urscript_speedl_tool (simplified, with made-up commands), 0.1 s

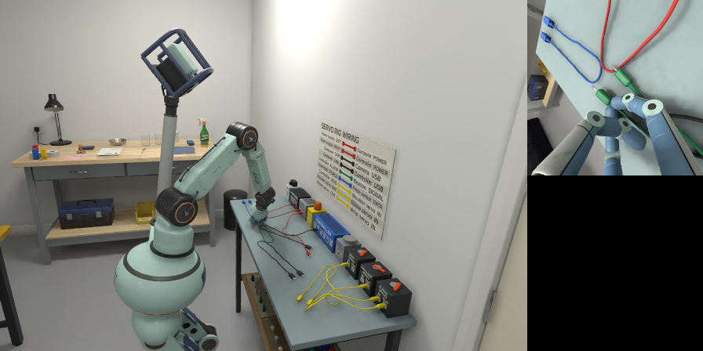R -18 780 1585, -17 80 57, 23 60 -77, 13, tips 0 28 101, 8 -2 141, -8 -2 141. Base. Camera 795, 1 32 95, 100 -3 0

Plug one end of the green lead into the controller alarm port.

speedl(in_tool([0.000, 0.000, 0.000, 0.00, 0.00, 0.00]), a=5)
rq_move(228)
set_thumb([0.000, 0.000, 0.000])
set_index([0.000, 0.000, 0.000])
set_middle([0.000, 0.000, 0.000])
set_base([0.000, 0.000, 0.00])
